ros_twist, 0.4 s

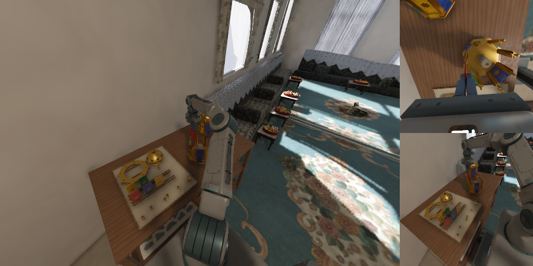R 589 -376 222, 0 0 -100, -100 0 0, 3. Base. Camera -13 122 795, 58 -54 -61, -68 -74 1

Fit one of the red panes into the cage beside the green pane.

twist: {linear: {x: -0.001, y: 0.001, z: -0.168}, angular: {x: 0.00, y: 0.00, z: 0.00}}
gripper: {position: 0.000}
cmd_vel: {linear: {x: 0.000, y: 0.000}, angular: {z: 0.000}}
